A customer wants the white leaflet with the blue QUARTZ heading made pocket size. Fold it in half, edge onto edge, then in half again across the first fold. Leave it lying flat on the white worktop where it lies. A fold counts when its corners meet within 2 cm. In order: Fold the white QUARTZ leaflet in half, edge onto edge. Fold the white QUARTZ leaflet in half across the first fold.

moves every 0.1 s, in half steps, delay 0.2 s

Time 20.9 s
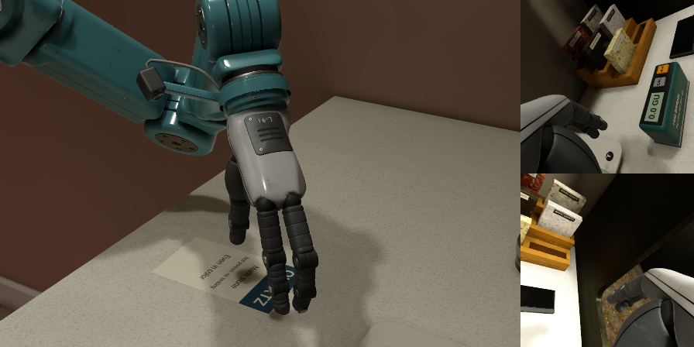C525 R428566321500600500539500408096t515488623i521606624m504606625e347513324 L506588390500600500461500592096t515512623i521394624m504394625e482581469

hold
L500500503500506500500
L502502507500516500500
L503504514500526500500
L503506517500534500500
L503506520500540500500
L505506521500544500500
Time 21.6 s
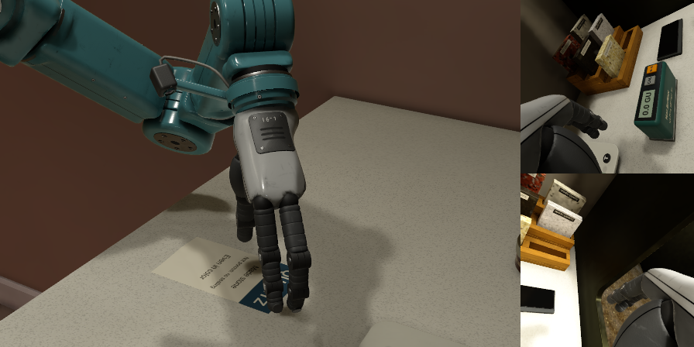C525 R428566321500600500539500408096t515488623i521606624m504606625e347513324 L506589392500600500474500597096t515512623i521394624m504394625e481581470

L505506524500548500500
L506508525500552500500
L506510528500556500500
L506510528500560500500
L506508531501562499500e523466505
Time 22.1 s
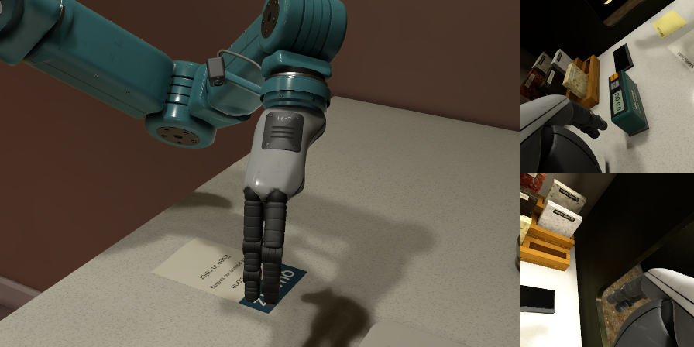C525 R428566321500600500539500408096t515488623i521606624m504606625e347514324 L508591398500600499518501598096t515512623i521394624m504394625e481580472

L506508531501564499500e527450512
L506508531500564500500e531440514
L506510531500564500500e531436511
L506510531501564499500e530436504
L506508531501564499500e528434500
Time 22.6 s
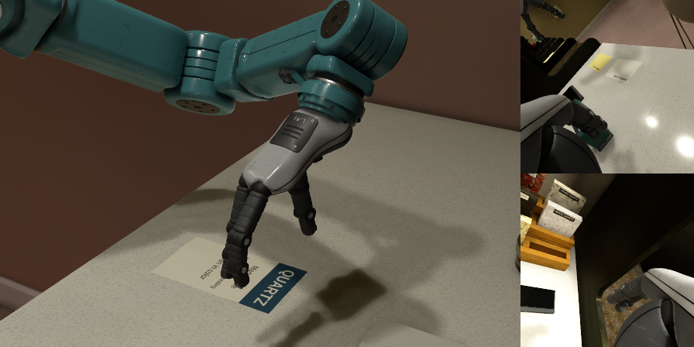C525 R428566321500600500539500408096t515488623i521606624m504606625e347514324 L509593407500600499569501573096t515512623i521394624m504394625e487570473

L506508531500564500500e525442494
L507510530500564500500e524450487
L507510530500560500500e520458486
L506508528500558500500
L505506527500556500500
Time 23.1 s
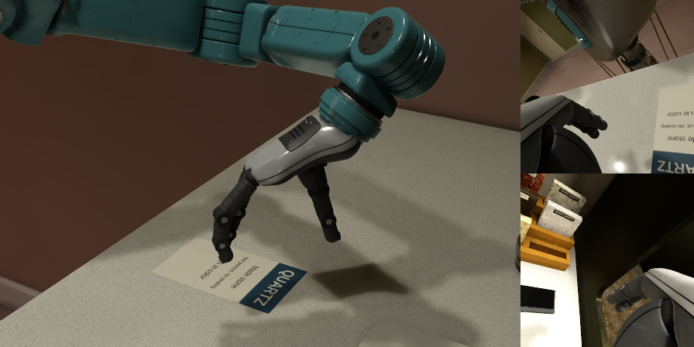C525 R428566321500600500539500408096t515488623i521606624m504606625e347514324 L511595415500600500598500522096t515512623i521394624m504394625e494554473

L505506524501552499500e513472487
L505508524501546499500e508472494
L503506520500542500500e506484494
L503504517500538500500e503490497
L503504514500532500500e503490497
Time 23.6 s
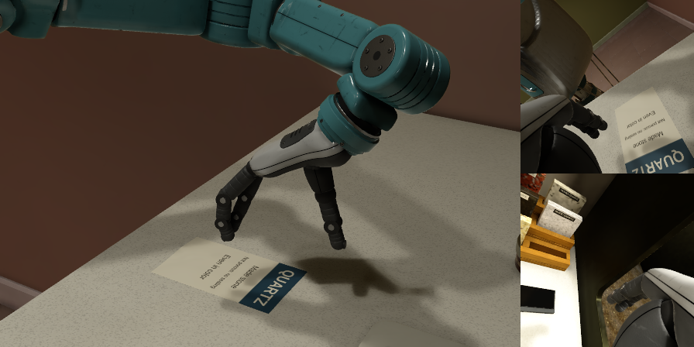C525 R428566321500600500539500408096t515488623i521606624m504606625e347514324 L512597422500600500597500475096t515512623i521394624m504394625e498547470

L502504513500526500500e503490497
L502502510500520500500e503490497
L502502507500512500500e503492497
hold
hold
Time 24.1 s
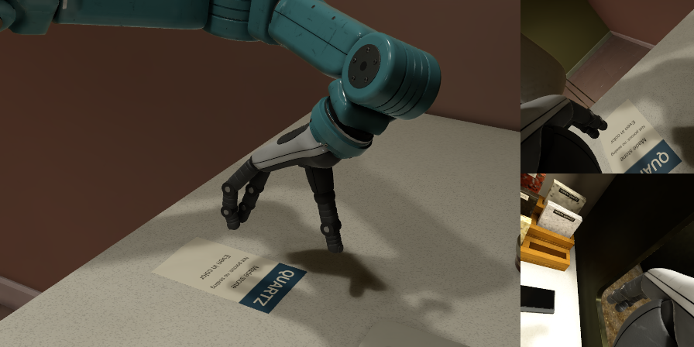C525 R428566321500600500539500408096t515488623i521606624m504606625e347513324 L513598425499600500587501451096t515512623i521394624m504394625e498544469

hold
L497500500
L487506507t500497501i500502501m500501500
L476512513t500493502i500504501m500503500
L466518517t500499500i500501500m500501500
L461522520t500495501i500504501m500503500
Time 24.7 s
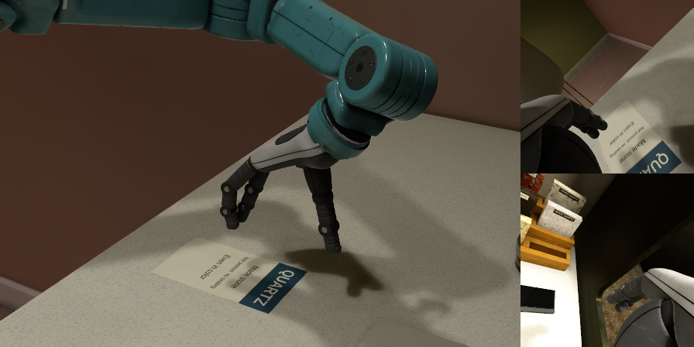C525 R428566321500600500539500408096t515488623i521606624m504606625e347513324 L512599426499600500587500451096t515512623i521395624m504394625e498544470

L459524522t499500500i500501500
L462524522500500500500t500496501i500504501
L469524517t500492501i500506501m500502500
L476524513t500498500i500502500m500504500e487506516
L483524509t500499500i500501500m500502500
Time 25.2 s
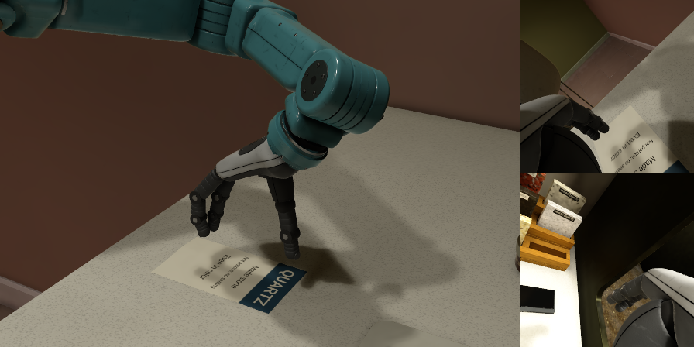C525 R428566321500600500539500408096t515488623i521606624m504606625e347513324 L502605431500600500587500451093t515507625i521400625m504397625e492551478

L489524506t500502499i500499499m500502500
L493522504
L494522503t500495501i500503501m500502501
L494518503t500501500i500501500m500501500
L497514503t500496501i500504501m500502500
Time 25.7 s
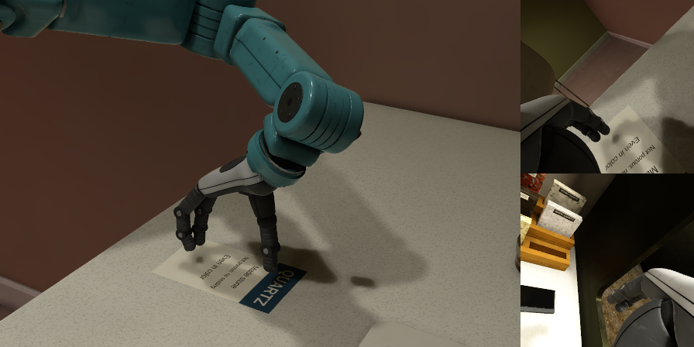C525 R428566321500600500539500408096t515488623i521606624m504606625e347513324 L498611433500600500587500451086t515503625i521403625m504401625e490553480

Lt500492501i500506501m500503500
L500502500t500501499i500499499m500502500
Lt500501500i500499500m500501500
Lt500506499i500496499
hold
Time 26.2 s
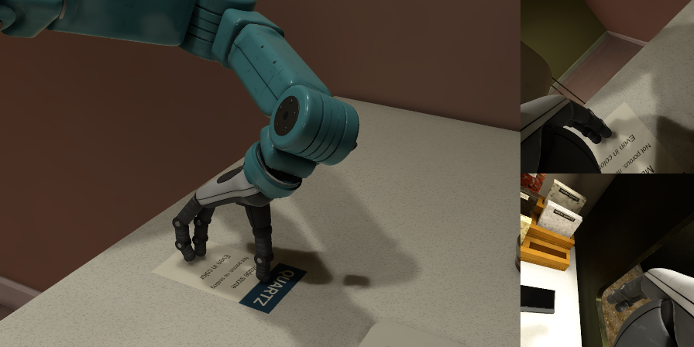C525 R428566321500600500539500408096t515488623i521606624m504606625e347513324 L497614434500600500587500451076t515497626i521408626m504404626e490553481

L500502500t500502499
L501506499
L501508499
L500508500
hold
L500504500
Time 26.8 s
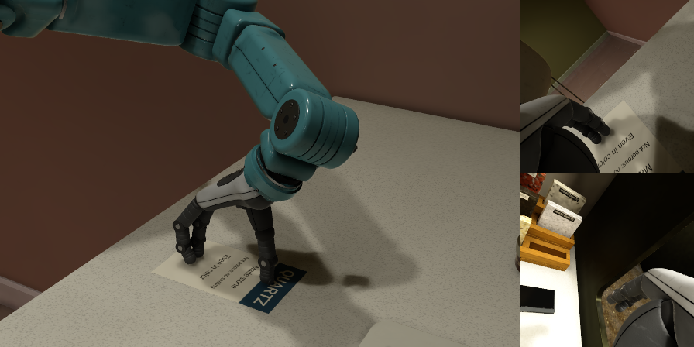C525 R428566321500600500539500408096t515488623i521606624m504606625e347513324 L497615434500600500587500451084t515503624i521404626m504404625e490553480

hold
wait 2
L500504500500500500500
Lm500499500
hold
hold
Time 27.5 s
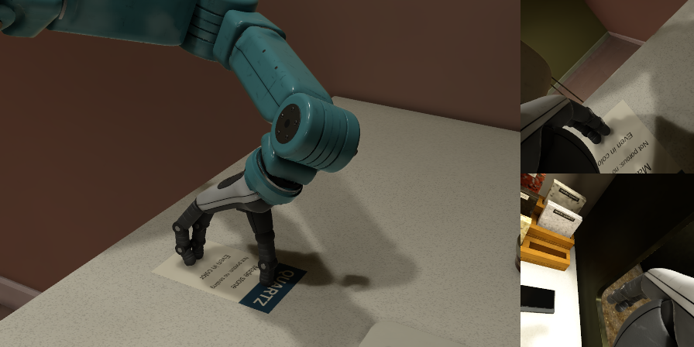C525 R428566321500600500539500408096t515488623i521606624m504606625e347513324 L497616434499600500587501451084t515503624i521404626m504404625e490553480

L500504500t500499500
L500506500t500497500i500502500m500502500
Lt500495500
Lt500491501i500505501m500504501
Lt500487501i500507501m500506501
Lt500488501
L500506500i500505500m500505500
Lt501491500i500505500m500504500
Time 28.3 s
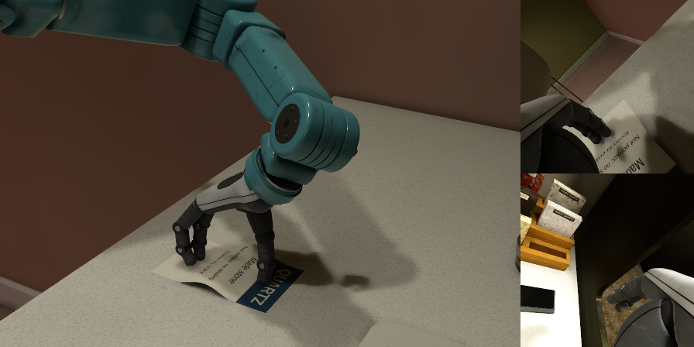C525 R428566321500600500539500408096t515488623i521606624m504606625e347513324 L497615434499600500587501451074t515496625i521409626m504407625e490553480

L500506500i500505500m500504500
L500506500501500501500t501492500i500505500m500504500
L500504500t500492500i500506500m500505500
L499502501t500492499i500506499
L499500501t500491499i500505499m500505500
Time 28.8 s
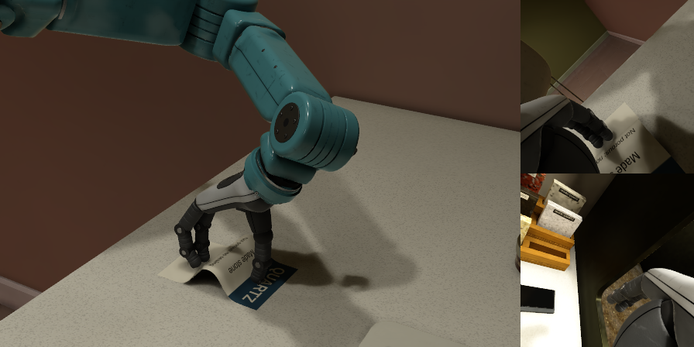C525 R428566321500600500539500408096t515488623i521606624m504606625e347513324 L497615433500600500587501451061t515490625i521414626m504413625e491553480

L499498501t500491499i500506499m500506500
Lt500493499i500505499m500507499
L500496500t500494500i500506500m500506500
L500496500t500497500m500505500
L500496500t500497500i500504500m500504500
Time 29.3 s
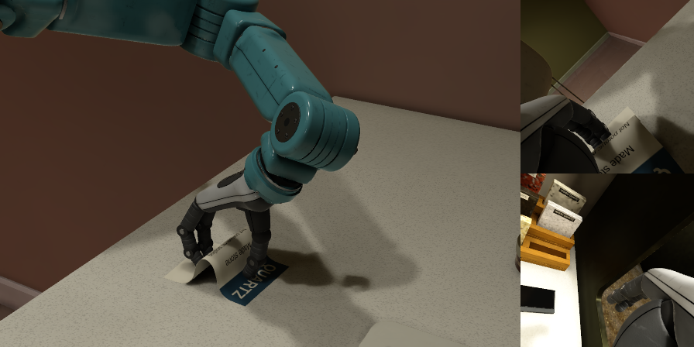C525 R428566321500600500539500408096t515488623i521606624m504606625e347513324 L497615434499600501587501451041t515478624i521423625m504421625e490553480

L500496500m500504500
L500496500t500498500i500503500m500503500
L500496500t500499500m500503500
L500496500t500498500i500502500
L500496500t500494499i500505499m500504499
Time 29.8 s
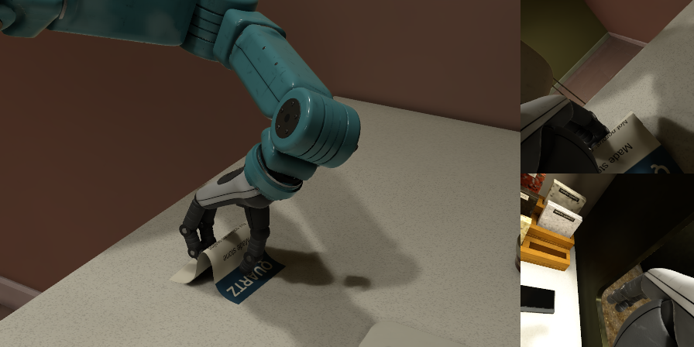C525 R428566321500600500539500408096t515488623i521606624m504606625e347513324 L497614434499600501587501451032t515475624i521428625m505427625e490553480

L500496500t500493498i500505499
L500496500t500493499i500505500m500504500
L500496500i500503500
L500496500t500497500i500503500m500503500
L500494500t500496499i500504499m500503499
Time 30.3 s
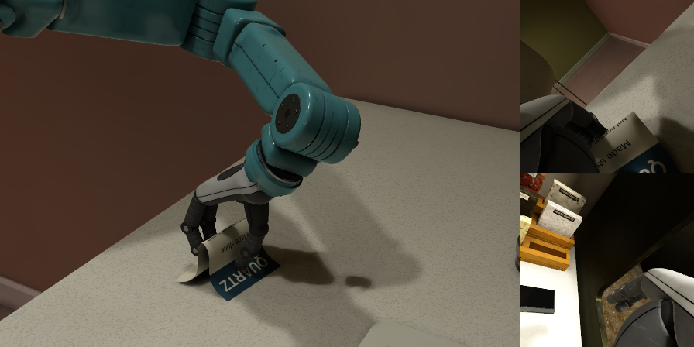C525 R428566321500600500539500408096t515488623i521606624m504606625e347513324 L497613434499600501587501451021t516468622i521434624m505432624e490553480

L500494500m500503499
L500496500t500497500m500503500
L500496500t500498500i500502500
L500496500t500498500
L500494500t500498500i500502500m500502500
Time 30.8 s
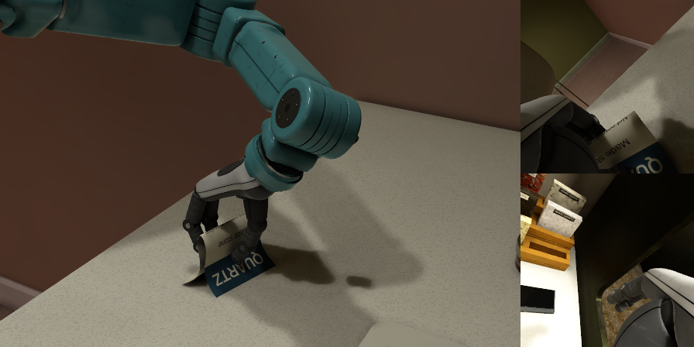C525 R428566321500600500539500408096t515488623i521606624m504606625e347513324 L497611434499600501587501451012t516464622i521438624m505436624e490553480

L500494500t500498500i500502500
Lt500498500i500502500m500502500
Lt500497500i500502500m500502500
Li500502500m500502500
Li500502500m500502500
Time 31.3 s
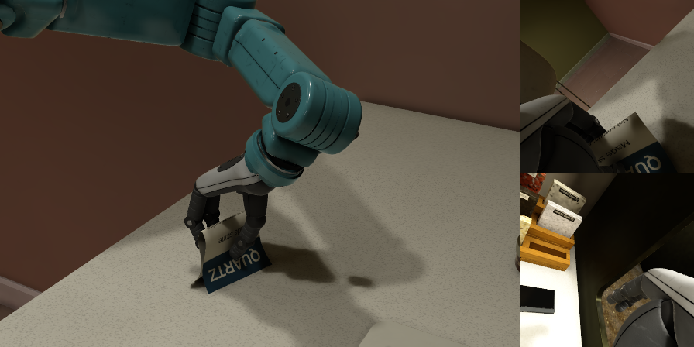C525 R428566321500600500539500408096t515488623i521606624m504606625e347513324 L497610434499600501587501451006t516461622i521441624m505439624e490553480

Lt500498500i500503500m500503500
Lt500498499
Lt500497499i500503499
Lt500497499m500502499
hold
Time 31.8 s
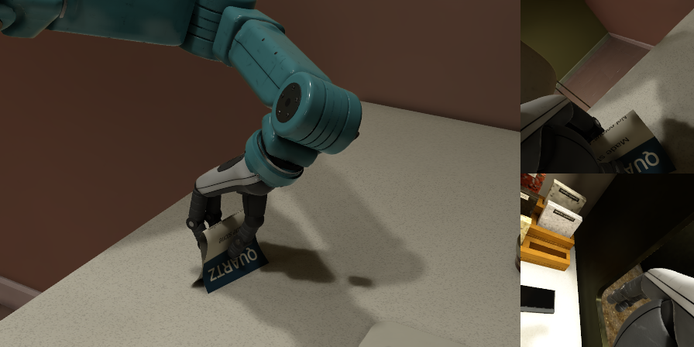C525 R428566321500600500539500408096t515488623i521606624m504606625e347513324 L497610434499600501587501451000t516458622i521444624m505442624e490553480

hold
Lm500501500
hold
L499498501501500501500
L493492504506500511500
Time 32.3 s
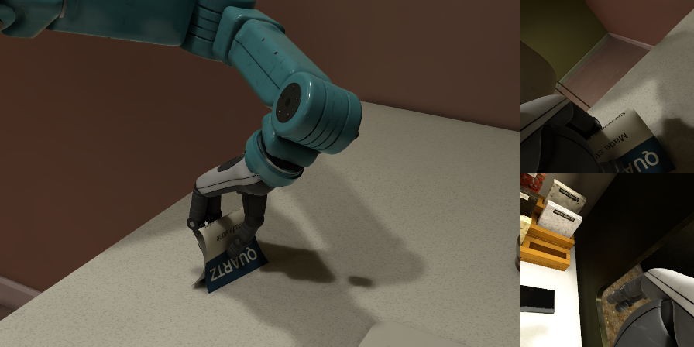C525 R428566321500600500539500408096t515488623i521606624m504606625e347513324 L497610434499600501587501451000t516458622i521444624m505443624e490553480

L487486507512498522500
L483484509517498531500e524472476
L482488510520500536500e531460466
L482496510522502541500
L483502509522500541500
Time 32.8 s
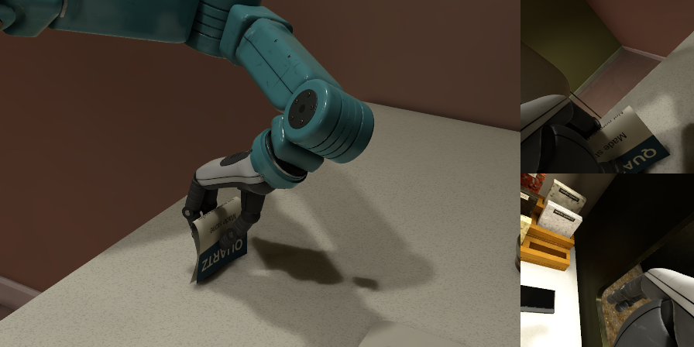C525 R428566321500600500539500408096t515488623i521606624m504606625e347514324 L494608435485598508586517452000t516458622i521444624m505443624e493550477

L486506506519500535500
L490506504515500528500
L494504503507500515500
hold
L501500501500500500500
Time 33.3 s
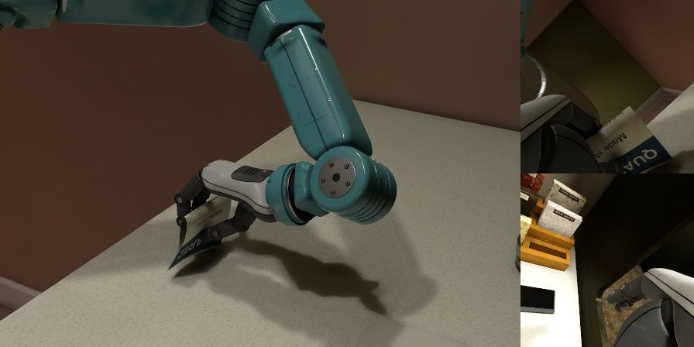C525 R428566321500600500539500408096t515488623i521606624m504606625e347513324 L489607438454585526574553458000t516458622i521444624m505443624e501540462

hold
L500500500
L500502500
L506506497
L510510493500500497500
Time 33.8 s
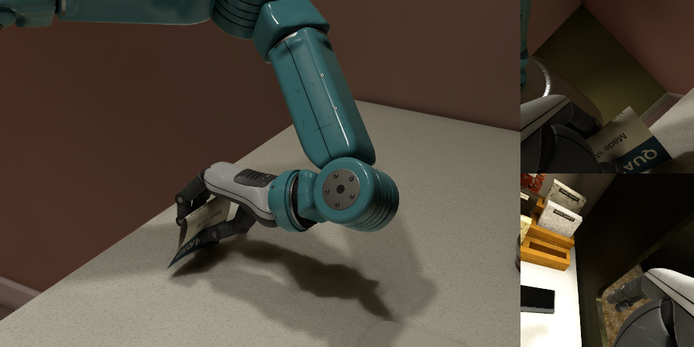C525 R428566321500600500539500408096t515488623i521606624m504606625e347514324 L489608438452584527573555459000t516458622i521444624m505443624e502540461

L514514491497500494500
L515516493496500493500e508488477
L515516493496500493500
L514512491494500489500
L513512493493500485500
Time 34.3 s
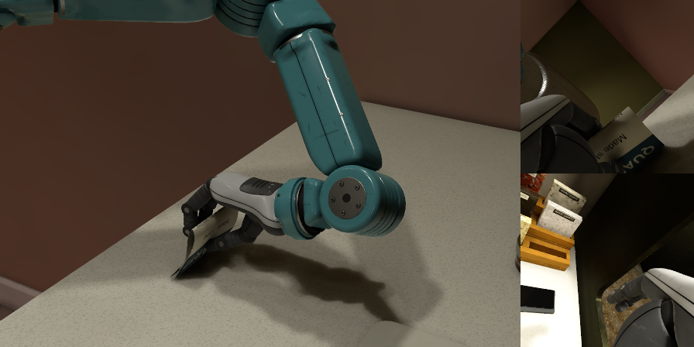C525 R428565321500600500539500408096t515488623i521606624m504606625e347513324 L492611437455586525575551458000t516458622i521444624m505443624e504537455

L511510494490500482500
L510508496488500480500t500501500i500501500m499500500
L510506496487500479500t499506502i500497501m499497501e475544557
L508506494487500476500t499510502i500495501m500495501e467564566
L506506494487500473500t499510502i500494501m500494501e463564561
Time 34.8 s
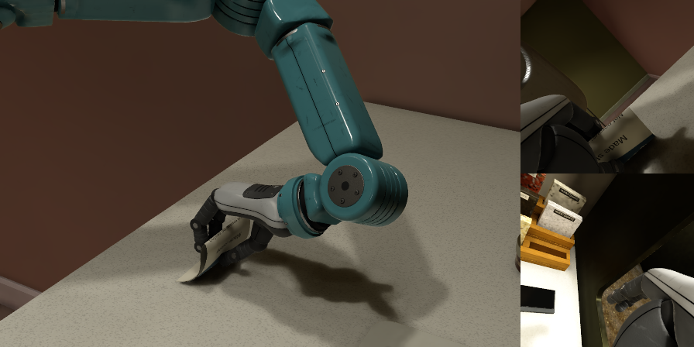C525 R428566321500600500539500408096t515488623i521606624m504606625e347513324 L495614435467593518581538455000t516458622i521444624m504443624e502539461

L503502497484500471500t500508501i500495501m500495501e464542554
L501502501484500468500t500506501
L501502501484500471500t500508501i500496500m500496500
L503500500487500476500t500505500
L504500499493500485500t500505500i500495500m500495500
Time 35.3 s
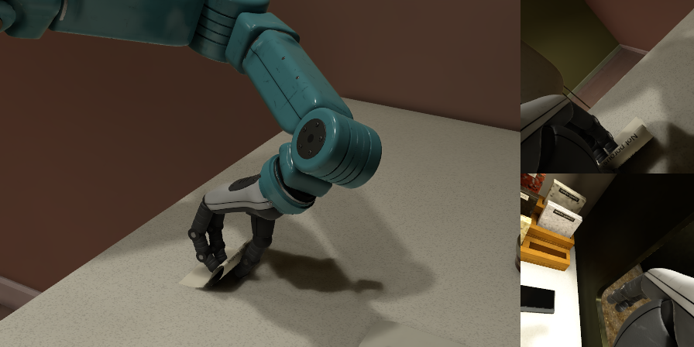C525 R428566321500600500539500408096t515488623i521606624m504606625e347514324 L498615433495600503587506451018t515470624i521437625m504436626e491554479

L504500496t500501500i500498500m500498500
L506500497499500499500t500504500i500495500m500495500
L506500497t500502500i500497500m500497500
L506500497499500499500t500506500i500494500m500494500
L507500496t500502500i500498500m500498500
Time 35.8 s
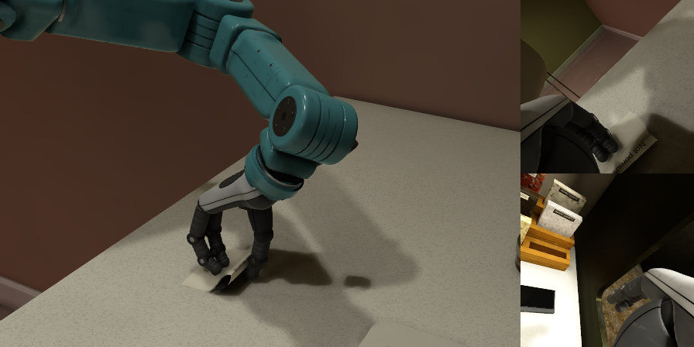C525 R428566321500600500539500408096t515488623i521606624m504606625e347514324 L499615433504600498587495451028t515475624i521432625m504432625e489556481

L507500496t500506500i500494500m500495500
L506500497t500502500i500498500m500498500
L506500497499500499500t500506500i500494500m500493500
L506500497t501502500i500498500m500497500
L506498497t501507500i500493500m500493500
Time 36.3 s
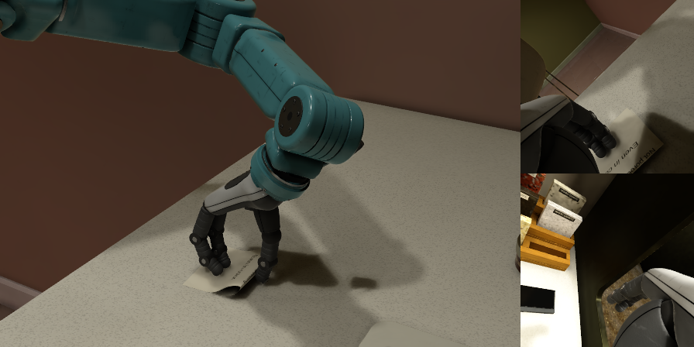C525 R428566321500600500539500408096t515488623i521606624m504606625e347514324 L501615432505600497587494451041t515481624i521425625m504425625e490555480

Lt500503500i500497500m500497500
L501500499t500507500i500493500m500494500
Li500496500
hold
hold
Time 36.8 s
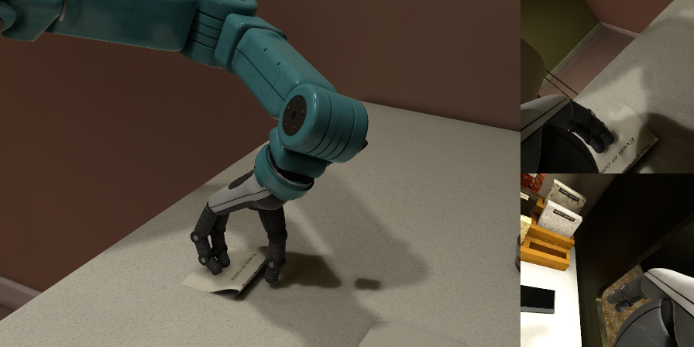C525 R428566321500600500539500408096t515488623i521606624m504606625e347514324 L502615431506600496587493451055t515488624i521418625m504417625e490555479

hold
L501498501t500499500i500501500m500501500
L503488500501500501500
L501476499t500498500i500502500m500502500
L503470497503500503500t500495500i500503500m500501500
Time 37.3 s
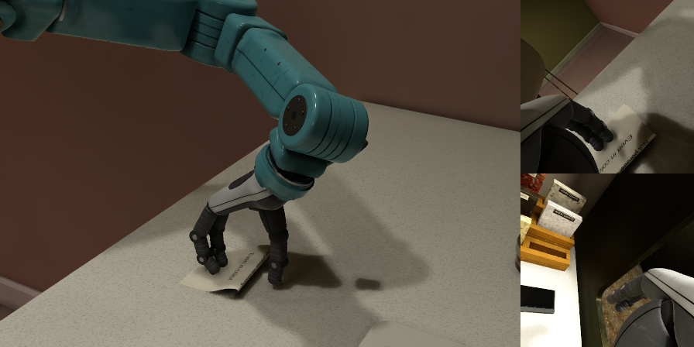C525 R428566321500600500539500408096t515488623i521606624m504606625e347514324 L502614431506600496587493451060t515490624i521416625m504416625e490555479

L503470497503498506500t500498500m500502500e508486494
L504476499501488504500t500497500i500502500
L504480499501476504500t500494500i500505500m500503500
L501484499501460504500t500500499i500501500m500501500
L501488499501446504500t500496500i500503500m500502500e488498519
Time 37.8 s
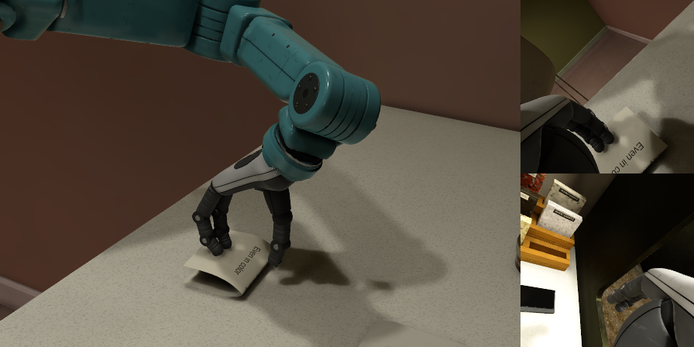C525 R428566321500600500539500408096t515488623i521606624m504606625e347514324 L503607431502600499590497456053t515487624i521419625m504418625e491554478

L501492499500440503500t500501500i500501500m500502500e483500523
L503494500501438501500t500497500i500502500m500501500e478514523
L503498500501440501500t500494500i500505500m500502500
L503500500499444501500t500497500i500503500m500505500
L504502499500442500500t500498500m500502500
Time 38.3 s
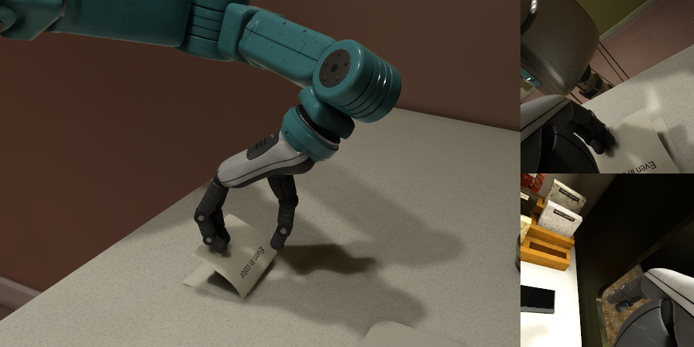C525 R428566321500600500539500408096t515488623i521606624m504606625e347513324 L503604430500600500600500506046t515483624i521423625m504421625e486556484

L503504500500440500500i500501500m500502500e465520527
L503504500500438500500
L503504500499440501500t500496500i500503500m500502500
L501504499499442501500t500498500m500505500
L501504499500444500500t500497500m500501500
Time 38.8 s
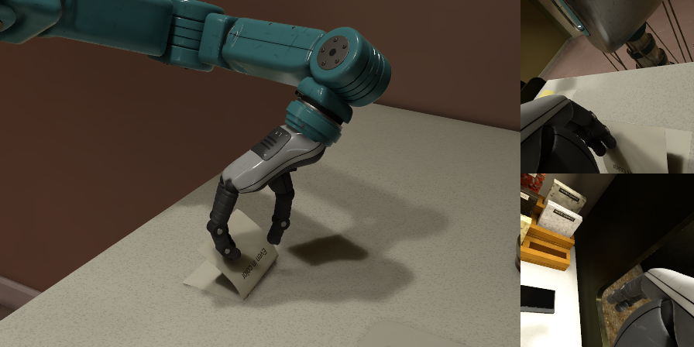C525 R428566321500600500539500408096t515488623i521606624m504606625e347514324 L504605430499600500585501553040t515480624i521426625m504424625e479561490

L503504500500450500500t500499500i500502500m500502500
L501504501500458500500t499500500i500501500m500502500
L501504501500468500500t500497500i500502500
L501502499499478499500t500499500e477524500
L501500499499488499500t500499500
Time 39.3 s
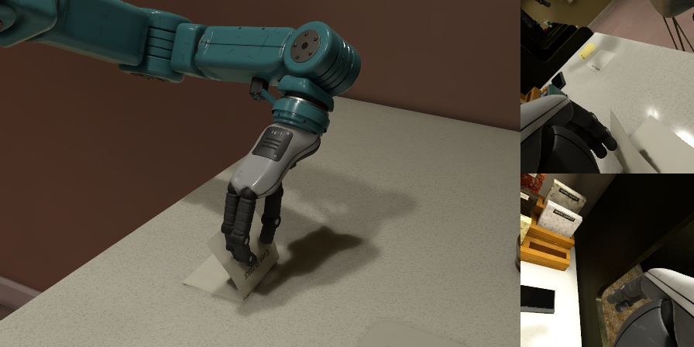C525 R428566321500600500539500408096t515488623i521606624m504606625e347514324 L505606430499600499548501588033t515477624i521430625m504428625e467568496

L500500500t500495499i500504499m500502499
Lt500499500i500501500m500501500
Lt500496500i500502500m500502500
Lt500493499i500504500m500503500
Lt501491498i500506499m500504499
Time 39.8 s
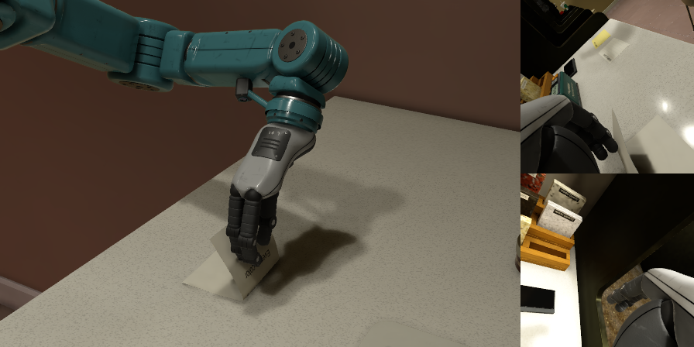C525 R428566321500600500539500408096t515488623i521606624m504606625e347513324 L505606430500600499541501591027t515474624i521433625m504430625e465570495

Lt500503500i500498500m500501500
hold
hold
hold
Lm500499500
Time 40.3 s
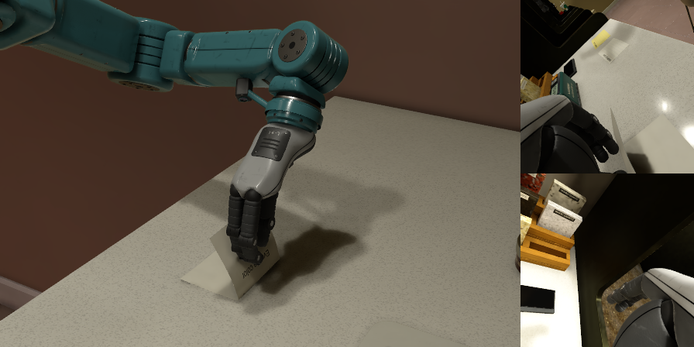C525 R428566321500600500539500408096t515488623i521606624m504606625e347514324 L505606430500600499541501591025t515473624i521433625m504433625e465570495

L500502500500502500500
L503508500500506500500
L506514500500510500500
L507520501500510500500
L503524500500508500500t500502500i500499500m500499500
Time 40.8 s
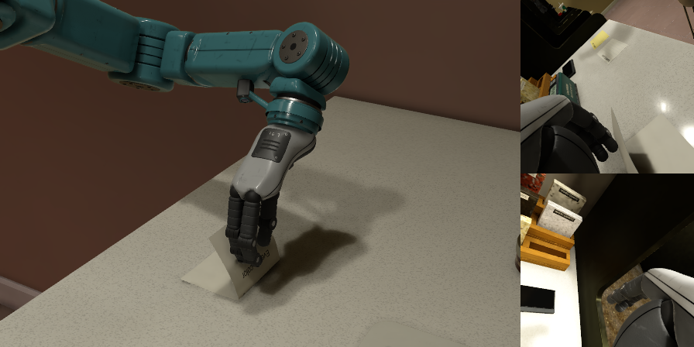C525 R428566321500600500539500408096t515488623i521606624m504606625e347513324 L505607430500600499543501590028t515474624i521432625m504432625e466570495

L497524503
L493524504500502500500t500503500i500498500m500498500
L492520506
L494516503i500498500m500498500
L496514501
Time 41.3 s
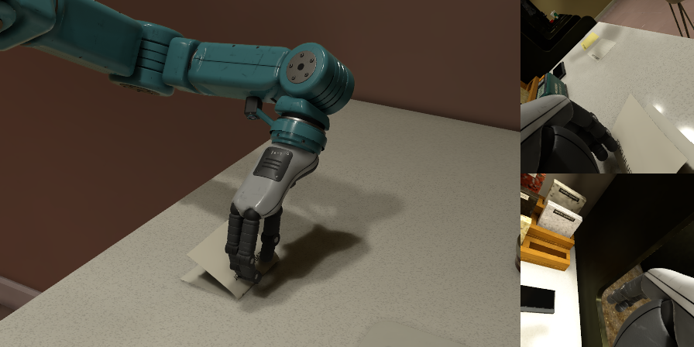C525 R428566321500600500539500408096t515488623i521606624m504606625e347513324 L505613431499600499548501588031t515476624i521431625m504431625e466571494

L499510501t500501500
L500508500i500499500m500499500
Lt500501501
hold
Lt500501501
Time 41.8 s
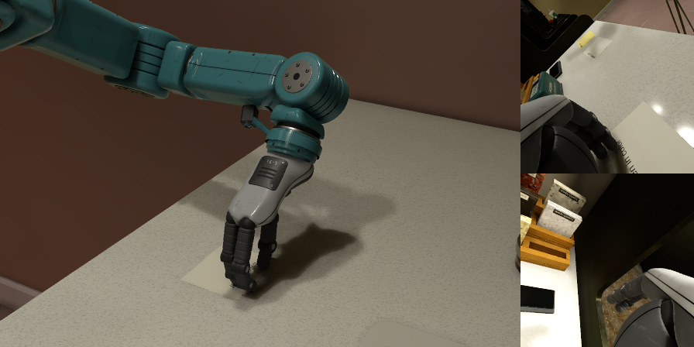C525 R428566321500600500539500408096t515488623i521606624m504606625e347513324 L504615431500600499548501588034t515478624i521429625m504428625e465572494

L500510503
hold
L500508503t500502500i500499500
L500500503
L500494503t501504500i500499500m500499500
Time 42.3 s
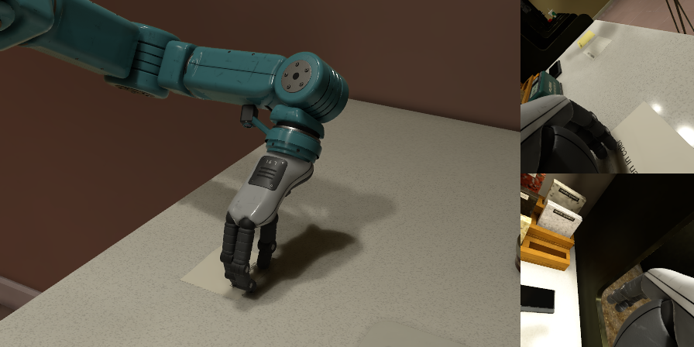C525 R428566321500600500539500408096t515488623i521606624m504606625e347514324 L504615431500600499548501588034t515477624i521428625m504428625e465572494

L500488503t501504501
L499486501t500505500i500496500m500496500
Lt500503500m500496500
hold
hold
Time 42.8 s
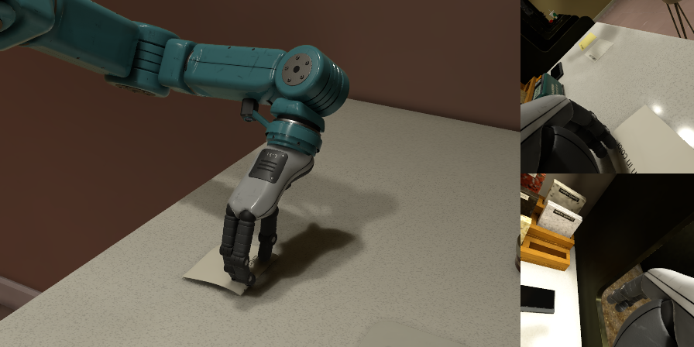C525 R428566321500600500539500408096t515488623i521606624m504606625e347513324 L504613432499600499548501588043t515483625i521425625m504425625e465572495

Lt500503500i500496500m500496500
hold
hold
hold
Lt500503500i500497500m500497500
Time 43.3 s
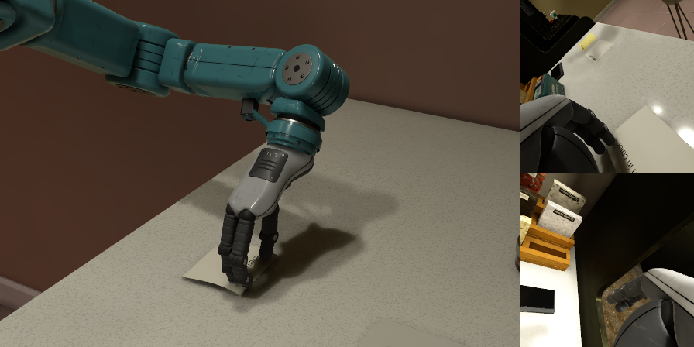C525 R428566321500600500539500408096t515488623i521606624m504606625e347513324 L504613432499600499548501588050t515486624i521420625m504420625e465572495

Lt500504500
Lt500503500
hold
Lt500503500i500497500m500497500
Lt500504500i500496500m500496500
hold
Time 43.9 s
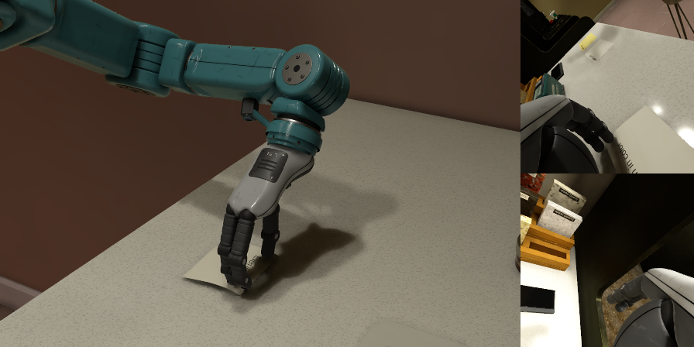C525 R428566321500600500539500408096t515488623i521606624m504606625e347513324 L504613432499600499548501588057t515489624i521417625m504417625e465572495

hold
L500502500
L500508500
L500514500
L500512500
L500508500
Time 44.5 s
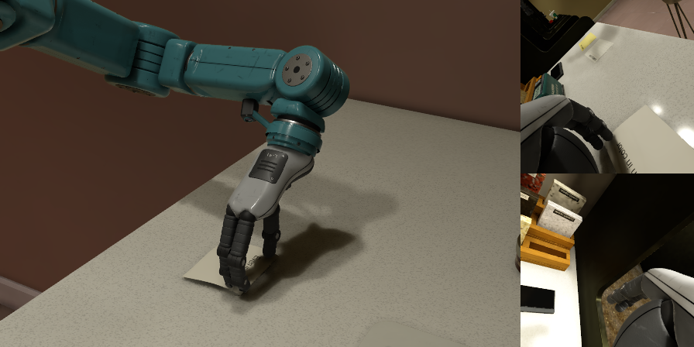C525 R428566321500600500539500408096t515488623i521606624m504606625e347513324 L504614432499600499548501588064t515493624i521414625m504414625e464572495

L500506500
hold
hold
L501506501503500500500t500499500
hold
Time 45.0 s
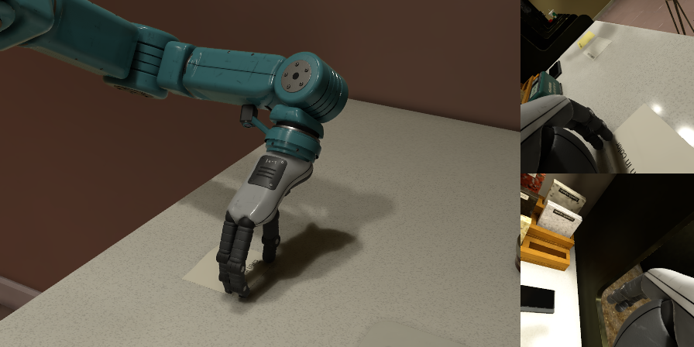C525 R428566321500600500539500408096t515488623i521606624m504606625e347513324 L504615431500600499548501588065t515493624i521414625m504414625e464572495

L500506500501500499500
hold
hold
L501496501
L501486501m500500501
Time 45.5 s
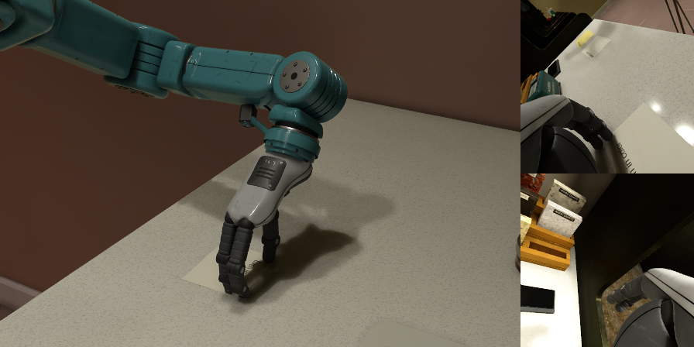C525 R428566321500600500539500408096t515488623i521606624m504606625e347514324 L504615431501600500548500588064t515493624i521414625m504414625e464572495

L501482501
L499484501501498501500
L500490503
L503500503
L503512503
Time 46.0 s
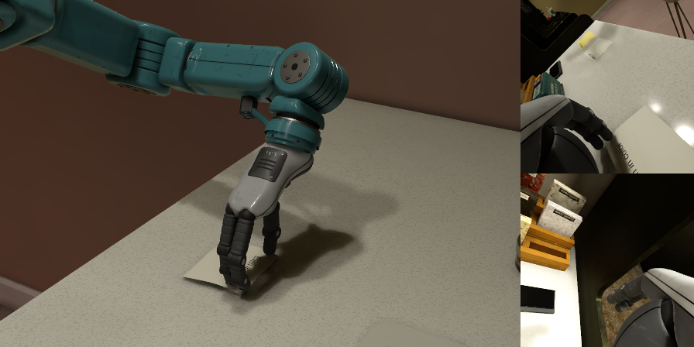C525 R428566321500600500539500408096t515488623i521606624m504606625e347513324 L504612432500600501548499588064t515493624i521414625m504414626e465571495

L501520501
L500518500
L500512500
L500506500
hold
